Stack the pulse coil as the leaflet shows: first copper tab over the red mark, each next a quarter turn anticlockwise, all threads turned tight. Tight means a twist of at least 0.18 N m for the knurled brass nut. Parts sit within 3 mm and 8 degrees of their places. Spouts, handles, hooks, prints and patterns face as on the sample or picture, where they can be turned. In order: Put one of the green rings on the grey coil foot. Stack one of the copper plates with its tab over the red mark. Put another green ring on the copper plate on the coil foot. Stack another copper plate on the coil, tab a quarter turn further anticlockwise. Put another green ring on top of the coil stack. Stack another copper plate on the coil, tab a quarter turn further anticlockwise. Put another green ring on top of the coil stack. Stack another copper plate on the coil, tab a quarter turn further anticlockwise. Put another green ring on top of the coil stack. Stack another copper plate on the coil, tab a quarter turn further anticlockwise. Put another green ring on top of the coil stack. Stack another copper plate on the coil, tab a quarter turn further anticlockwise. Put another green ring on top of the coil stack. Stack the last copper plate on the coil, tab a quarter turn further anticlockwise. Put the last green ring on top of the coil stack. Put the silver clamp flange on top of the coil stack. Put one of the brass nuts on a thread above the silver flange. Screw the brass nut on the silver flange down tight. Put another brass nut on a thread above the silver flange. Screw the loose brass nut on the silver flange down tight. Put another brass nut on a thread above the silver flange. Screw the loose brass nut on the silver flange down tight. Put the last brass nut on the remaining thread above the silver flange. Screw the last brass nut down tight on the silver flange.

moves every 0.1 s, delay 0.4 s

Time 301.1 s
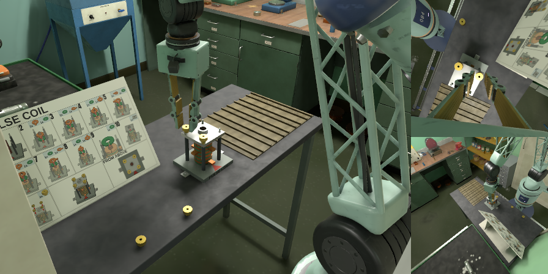C533 R484633476500600500409500542034e538472403

hold
hold
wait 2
R500501499500505500494
R500503499500512500500
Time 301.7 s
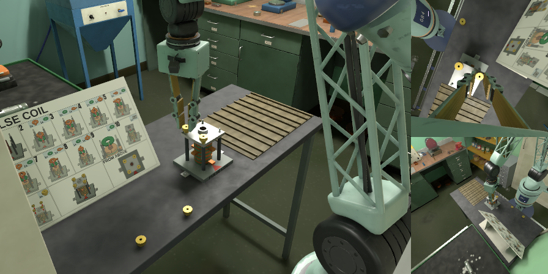C533 R485633476500600500409500542025e538472403

R500503499500522500500
R500504500500533500500
R500504500500540500500
R499504500500542500500
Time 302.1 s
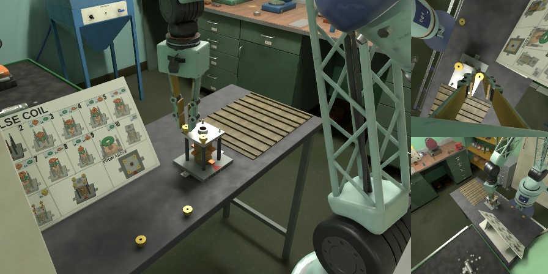C533 R485633476500600500410500545024e538472403

R499503500500542500500
R499503500500542500500
R499503500500542500500
R499503500500542500500
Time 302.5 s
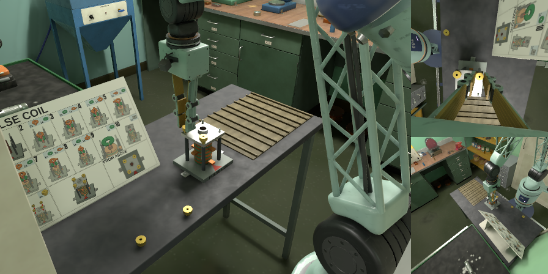C533 R485633476500600500438500579024e538472403

R499503500500542500500
R499503500500542500500
R499503501500542500500
R499503501500542500500
